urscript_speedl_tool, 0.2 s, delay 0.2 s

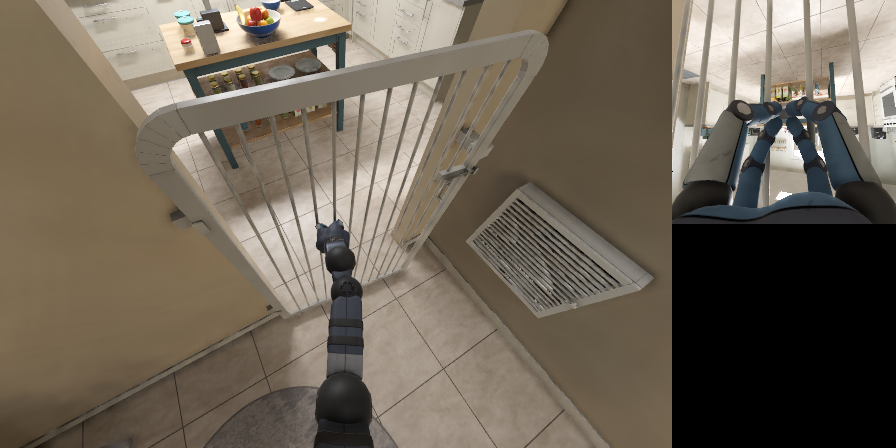R -22 687 401, -13 68 72, -78 -52 35, 13, tips 0 -14 146, 14 0 147, 0 14 147, -14 0 147. Base. Head 0 58. Camera 994, 0 85 53, 100 0 0

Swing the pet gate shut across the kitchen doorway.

speedl(in_tool([-0.004, 0.011, 0.012, 0.00, 0.00, 0.00]), a=5)
rq_move(233)
set_thumb([0.000, 0.000, 0.000])
set_index([0.000, 0.000, 0.000])
set_middle([0.000, 0.000, 0.000])
set_ring([0.000, 0.000, 0.000])
set_base([0.000, 0.000, 0.00])
set_head([0.00, 0.00])
